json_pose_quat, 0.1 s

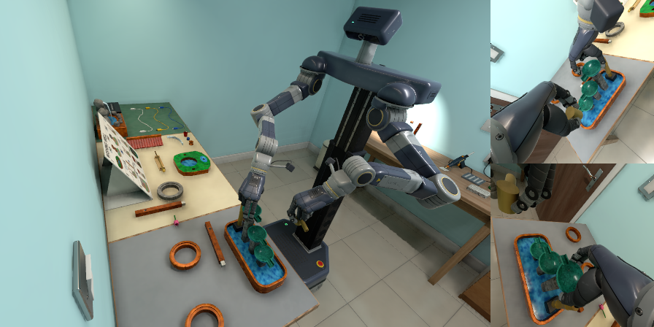R 574 162 187, -1 0 -100, 76 65 0, 61, tips 15 7 124, 24 83 125, 6 83 125, -10 42 58, -22 41 52. L 484 299 247, 0 0 -100, -92 39 0, 16, tips 14 -30 124, 24 -60 126, 6 -62 125, -10 -43 56, -22 -42 51. Base. Camera 977 646 789, -48 -69 -55, -86 49 14
{"right": {"position": [0.574, 0.162, 0.187], "rotation": [0.004, -0.415, -0.910, 0.000], "gripper": 0.061, "thumb": [0.015, 0.007, 0.124], "index": [0.024, 0.083, 0.125], "middle": [0.006, 0.083, 0.125], "ring": [-0.010, 0.042, 0.058], "little": [-0.022, 0.041, 0.052]}, "left": {"position": [0.484, 0.299, 0.247], "rotation": [0.001, 0.552, -0.834, 0.000], "gripper": 0.016, "thumb": [0.014, -0.030, 0.124], "index": [0.024, -0.060, 0.126], "middle": [0.006, -0.062, 0.125], "ring": [-0.010, -0.043, 0.056], "little": [-0.022, -0.042, 0.051]}, "base": [0.000, 0.000, 0.000]}

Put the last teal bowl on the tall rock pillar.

{"right": {"position": [0.574, 0.161, 0.177], "rotation": [0.003, -0.417, -0.909, -0.001], "gripper": 0.046, "thumb": [0.015, 0.013, 0.124], "index": [0.023, 0.078, 0.125], "middle": [0.006, 0.080, 0.124], "ring": [-0.010, 0.042, 0.057], "little": [-0.021, 0.041, 0.053]}, "left": {"gripper": 0.001, "thumb": [0.016, -0.041, 0.121], "index": [0.023, -0.052, 0.124], "middle": [0.006, -0.058, 0.124], "little": [-0.021, -0.042, 0.051]}}
